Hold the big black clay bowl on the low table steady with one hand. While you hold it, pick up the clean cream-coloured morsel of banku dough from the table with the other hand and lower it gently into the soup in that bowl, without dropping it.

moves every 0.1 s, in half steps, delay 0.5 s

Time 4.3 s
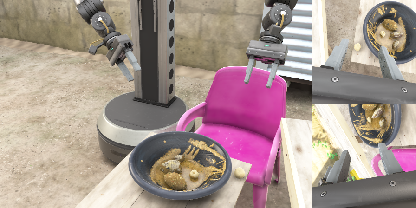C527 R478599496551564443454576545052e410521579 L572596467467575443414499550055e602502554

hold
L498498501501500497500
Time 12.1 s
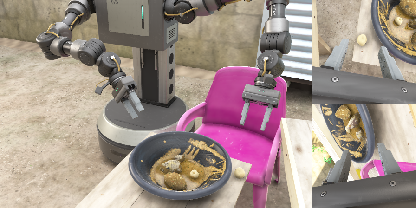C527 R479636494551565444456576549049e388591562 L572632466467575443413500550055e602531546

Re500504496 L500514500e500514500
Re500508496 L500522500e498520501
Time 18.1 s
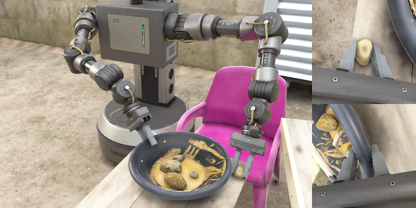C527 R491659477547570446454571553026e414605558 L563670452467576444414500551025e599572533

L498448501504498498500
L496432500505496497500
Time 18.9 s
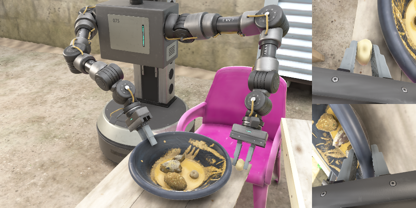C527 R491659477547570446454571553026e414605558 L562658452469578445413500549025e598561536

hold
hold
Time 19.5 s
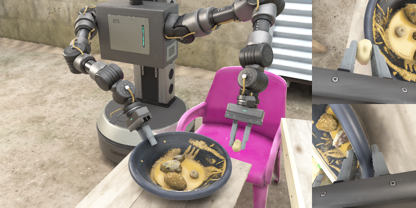C527 R491659477547570446454571553026e414605558 L558643453475584452411500545025e591547536

L453502505507496496500
L425502508511494494500
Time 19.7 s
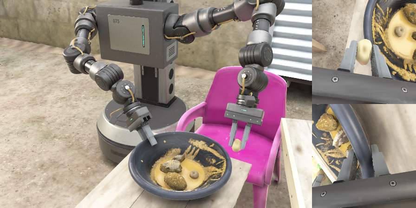C527 R491659477547570446454571553026e414605558 L558643453475584452411499545025e591547536

L404500510514492493500
L396502512516492492500
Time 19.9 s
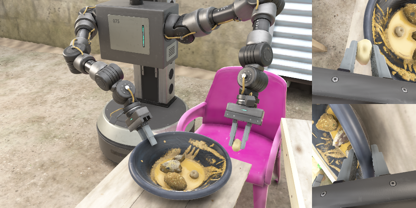C527 R491659477547570446454571553026e414605557 L558643453475584452411499545025e591547535

L396510512515492494500
L404526510515492494500e422508451
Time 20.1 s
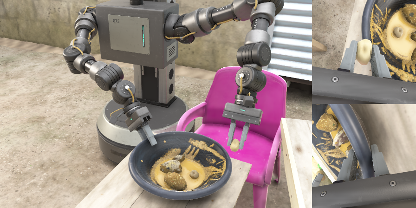C527 R491659477547570446454571553026e414605557 L555643453476585453410499544025e588545533

L428544509511494494500e453538455
L458562506e475550461
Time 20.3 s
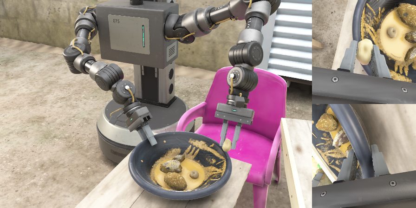C527 R491659477547570446454571553026e414605558 L546643454480588456409500542025e579542528

L483566502502498499500e484546470
L496564500
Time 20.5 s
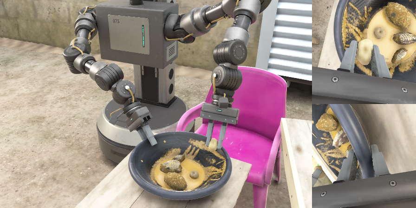C527 R491659477547570446454571553026e414605558 L535644455483590461408500539025e569540522

L500554500
L500536500
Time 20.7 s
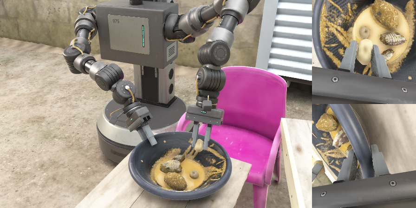C527 R491659477547570446454571553026e414605558 L525647456486593465407500536025e563543517

L500524500500502500503
L500516500
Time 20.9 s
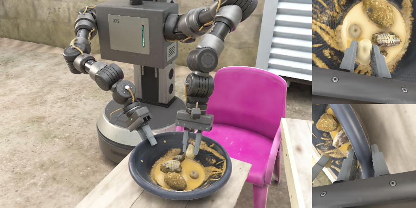C527 R491659477547570446454571553026e414605558 L522654456488593466406501535025e561548514

L501512502
hold
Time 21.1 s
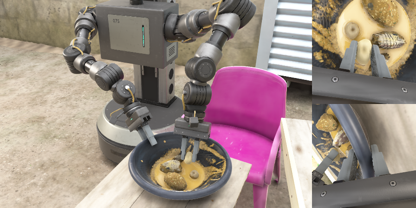C527 R491659477547570446454571553026e414605558 L522661456488594467406501535025e560552512

L500500500
hold
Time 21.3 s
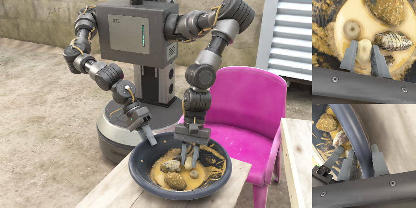C527 R491659477547570446454571553026e414605558 L521665456488594467406501535025e559554511

hold
L500500500500500500497
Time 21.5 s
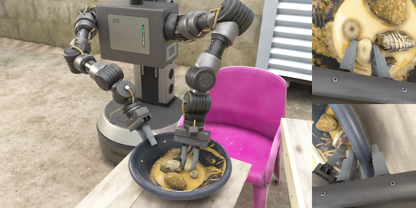C527 R491659477547570446454571553026e414605558 L521666456488594467407501536028e559555510

L500500500500500500508
hold
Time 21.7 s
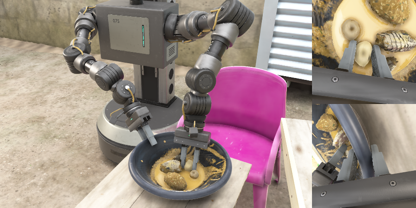C527 R491659477547570446454571553026e414605558 L522667456488594467407501536028e559555510

hold
hold
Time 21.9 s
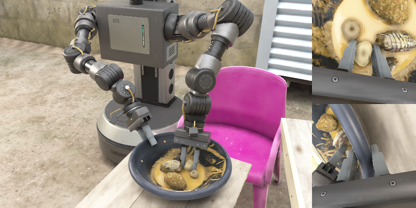C527 R491659477547570446454571553026e414605558 L522667456488594467407501536028e559555510

L500498500498500501512
hold
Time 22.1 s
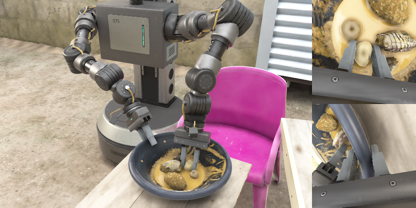C527 R491659477547570446454571553026e414605558 L522667456488594467407501536027e559555510

hold
hold
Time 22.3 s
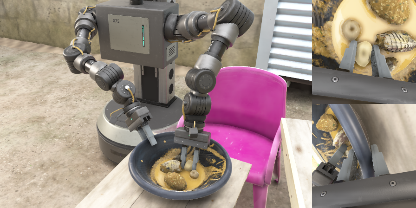C527 R491659477547570446454571553026e414605558 L522667456488594467407501536026e559555510

L499496503
L498486501
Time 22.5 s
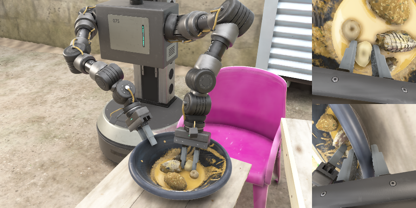C527 R491659477547570446454571553026e414605558 L522667456488594467407501536033e559555510

L500468500
L500442500
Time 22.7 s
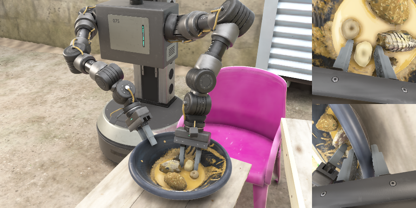C527 R491659477547570446454571553026e414605558 L522667456487593466407500536038e559555510

L503418501
L509404500
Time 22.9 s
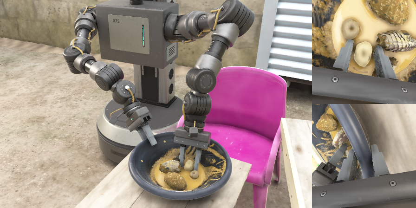C527 R491659477547570446454571553026e414605558 L521667456487593466407500536038e560555511

R503498501498498501524 L521406498498502501507
L549422494493504504500
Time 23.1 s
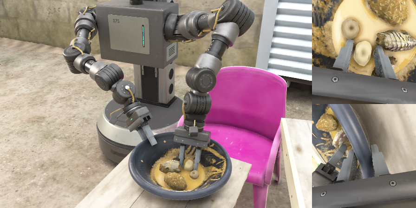C527 R491659477547570446454571553026e414605558 L521665456487593466407500536038e560553511

L577442491488506507514
L594460489486508507500
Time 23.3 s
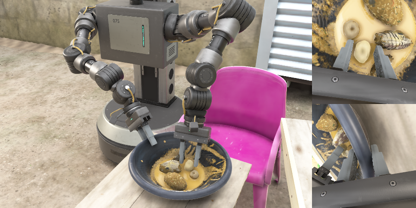C527 R491659477547570446454571553026e414605558 L521658456487593466407500536038e561548514

R496498500 L596470490486508507506
R491492505 L592474490486508507500
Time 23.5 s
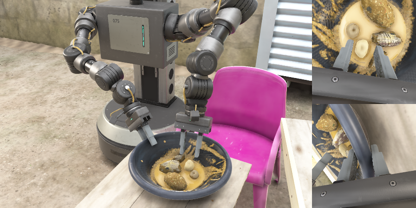C527 R491659477547570446454571553026e414605558 L523648456487593466407500536038e564542519

R487482514 L582476493485508506500
R477466526 L561482495488506504500
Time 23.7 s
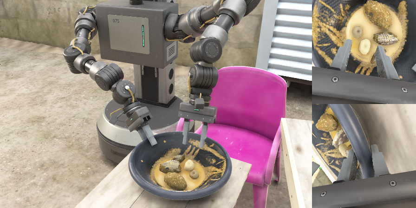C527 R492659477547570446454571553034e414605557 L529640456485592463407500538051e573541525

R468450533500500500504 L537490496
R466436538 L517494498498500501500
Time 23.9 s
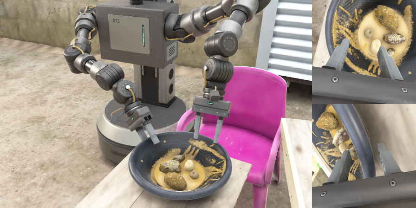C527 R492659477547570446454571552050e414605557 L539636455481589459409499540057e584543531

R466428538500498500509
R470426534 L500500500
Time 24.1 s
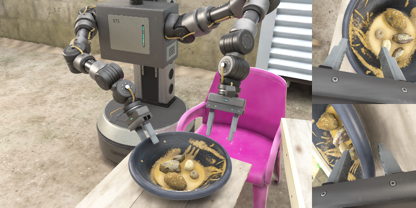C527 R491657478547570446454571552050e411605557 L549633454477586455410499543058e592546537

R475436529
R483454520
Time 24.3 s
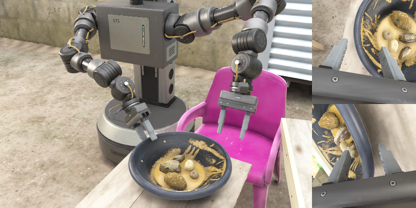C527 R487652482547570446454572552050e405603557 L555632453475584452411499545058e595548540

R489472510
R496486505
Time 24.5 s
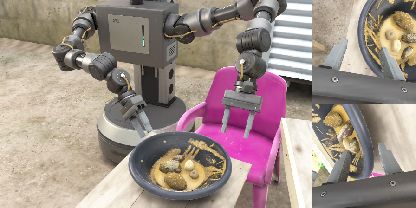C527 R485646485547570446454572552059e399600557 L555631453475584452411499545058e596548540

hold
hold
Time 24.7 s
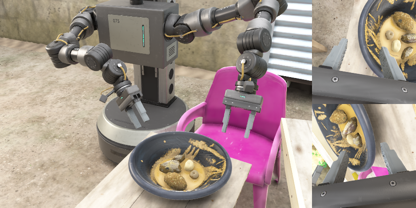C527 R482639489547570446453572552059e395597557 L555632453475584452411499545058e596548540

hold
hold
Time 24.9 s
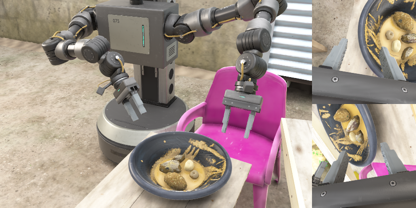C527 R480635490547570446453572552059e394595557 L555632453475584452411499545058e596548540

hold
hold
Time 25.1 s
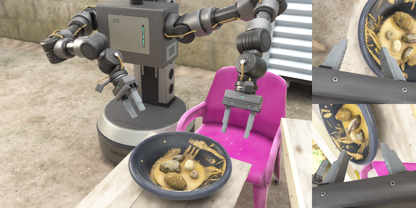C527 R480634491547570446453572552059e393594557 L555632453475584452411499545058e596548540

hold
hold
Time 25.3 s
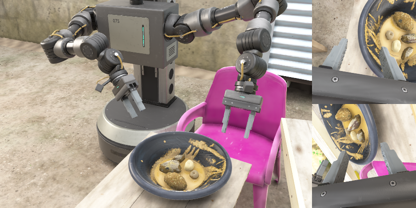C527 R480634491547570446453572552059e393594557 L555632453475584452411499545058e596548540

hold
hold
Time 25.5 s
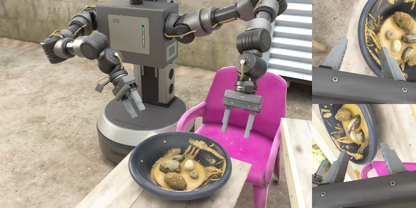C527 R480634491547570446453572552059e393594557 L555632453475584452411499545058e596548540

hold
hold
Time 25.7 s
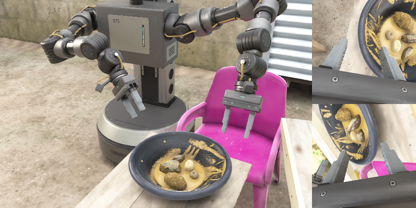C527 R480634491547570446453572552059e393594557 L555632453475584452411499545058e596548540

hold
hold
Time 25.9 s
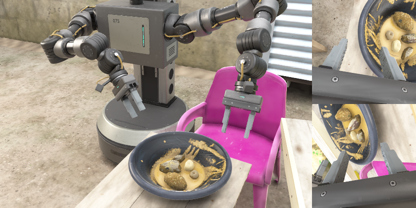C527 R480634491547570446453572552059e393594557 L555632453475584452411499545058e596548540

hold
hold
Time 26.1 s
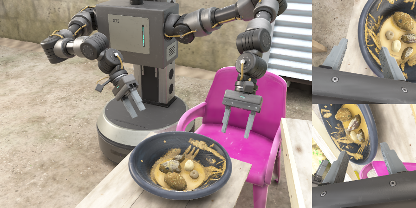C527 R480634491547570446453572552059e393594557 L555632453475584452411499545058e596548540

hold
hold
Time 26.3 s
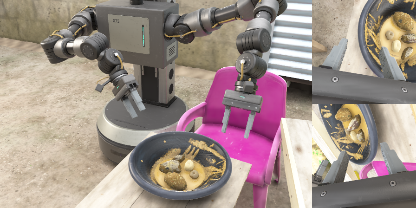C527 R480634491547570446453572552059e393594557 L555632453475584452411499545058e596548540

hold
hold
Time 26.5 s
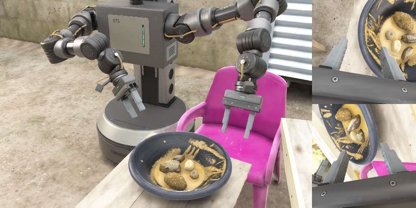C527 R480634491547570446453572552059e393594557 L555632453475584452411499545058e596548540

hold
hold
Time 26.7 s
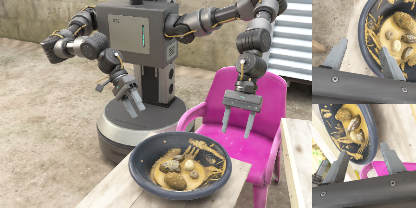C527 R480634491547570446453572552059e393594557 L555632453475584452411499545058e596548540

hold
hold
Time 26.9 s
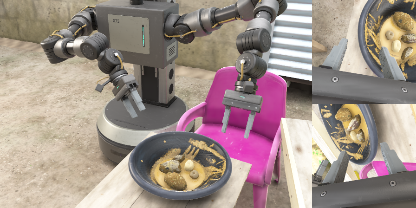C527 R480634491547570446453572552059e393594557 L555632453475584452411499545058e596548540

done
